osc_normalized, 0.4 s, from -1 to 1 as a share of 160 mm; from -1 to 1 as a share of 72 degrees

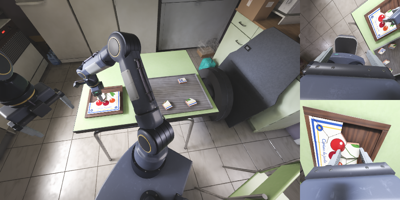R 528 -312 41, 0 0 -100, 80 -60 0, 59. L 373 -59 318, 0 0 -100, 0 -100 0, 110. Base. Head -60 55. Camera 8 -64 686, 28 -49 -82, -87 -49 0

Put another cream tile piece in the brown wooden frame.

[-0.011, 0.001, -0.013, 0.000, 0.000, 0.000, 0.13, 0.000, 0.000, 0.000, 0.000, 0.000, 0.000, -1.00, 0.000, 0.000, 0.000, 0.000, 0.000]
